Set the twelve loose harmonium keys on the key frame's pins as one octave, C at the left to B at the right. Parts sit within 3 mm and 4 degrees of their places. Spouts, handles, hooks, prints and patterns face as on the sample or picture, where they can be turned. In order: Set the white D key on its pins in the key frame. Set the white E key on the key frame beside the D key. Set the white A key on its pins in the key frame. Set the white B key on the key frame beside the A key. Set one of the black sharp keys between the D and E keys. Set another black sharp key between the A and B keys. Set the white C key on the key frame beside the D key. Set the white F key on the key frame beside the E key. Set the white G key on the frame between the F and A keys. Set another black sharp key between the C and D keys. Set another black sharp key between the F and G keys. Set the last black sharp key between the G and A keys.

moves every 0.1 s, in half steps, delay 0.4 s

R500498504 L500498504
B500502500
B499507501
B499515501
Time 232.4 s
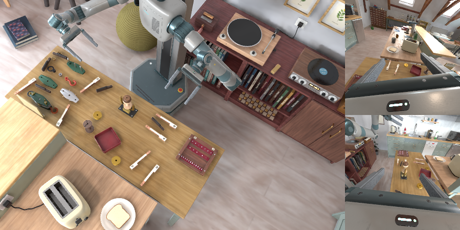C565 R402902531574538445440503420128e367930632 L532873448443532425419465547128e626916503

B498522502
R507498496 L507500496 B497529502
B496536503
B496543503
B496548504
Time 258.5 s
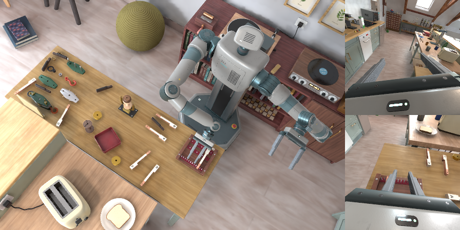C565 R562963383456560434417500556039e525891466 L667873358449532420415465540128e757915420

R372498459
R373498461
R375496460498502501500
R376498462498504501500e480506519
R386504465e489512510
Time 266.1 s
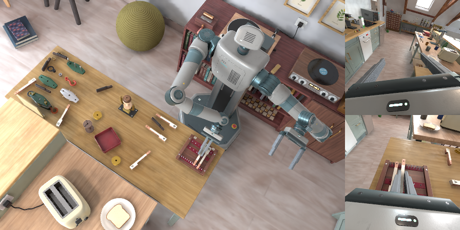C565 R580969395456559432416500554011e534897462 L667873358449532420415465540128e757915421

R499512503
R499510503
R499510503
R499508503
R499506503
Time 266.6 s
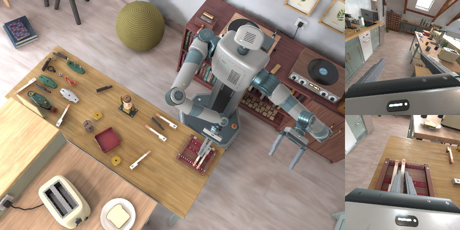C565 R580972395456559432416500554011e534900462 L667873358449532420415465540128e757915421

hold
hold
R502498504500500500510
R502498504500500500506
hold
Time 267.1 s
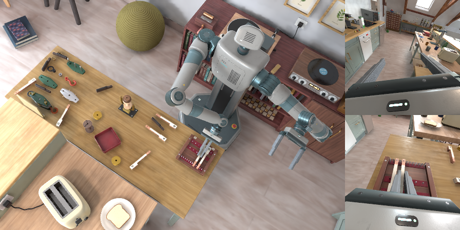C565 R580974395456559432416500554011e534901462 L667873358449532420415465540128e757915421

R499488503
R497476504
R494456505500504500500
R487444509500508500500e496466497
R472446516500518500500e496466497
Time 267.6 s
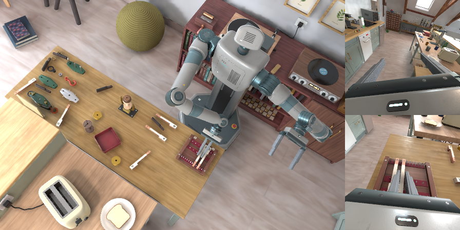C565 R580974395456559432416500554017e534901462 L667873358449532420415465540128e757915421

R459460525500526500522e498462496
R446478534502536499500e510458493
R435490540502542499500e515450490
R429494542502546499500e512452492
R426498544502546499500e501476497
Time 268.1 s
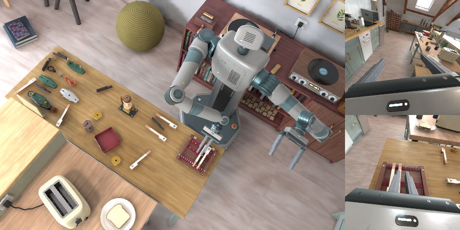C565 R577965397452559435419500559017e533896462 L667873359449532420415465540128e757915421

R426496544501548497500e495492503
R426498544501548497500e490486503
R428498543501548497500e488488504
R428498543502546499500e491482505 Le502504504
R429498545502546499500e489482505
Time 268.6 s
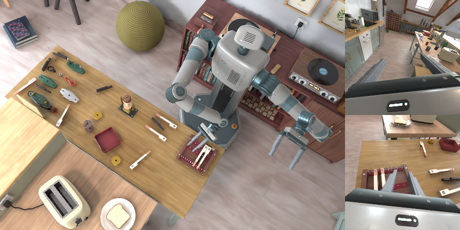C565 R561964406433560456445500584039e533887461 L667873358449532420415465540128e757915421

R428498543501546497500e492470506
R428498543501548497500e488468508
R428498543501548497500e481478512
R428494543501546497500e483474511
R429498545499546498500e479482513
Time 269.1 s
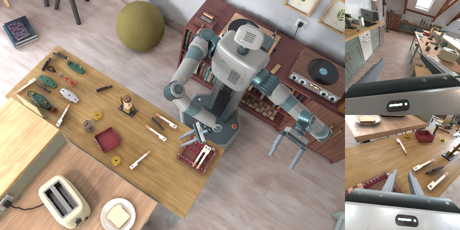C565 R547963414424562480474500597039e531884463 L667873358449532420415465540128e757915421

R428498543499546498500e474494515
R428498543499546498500e467508519
R428498543499546498500e464504522
R428500543499546498500e475490517
R431498541499546498500e479490515
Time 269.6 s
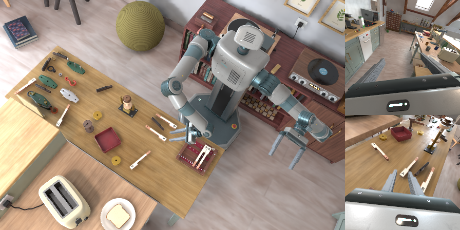C565 R529963424423563511514500599039e526877466 L667873359449532420415465540128e757915421

R435500540499542498500
R447510533499536498500
R458520528499526498500
R473528518499516498500
R488530511
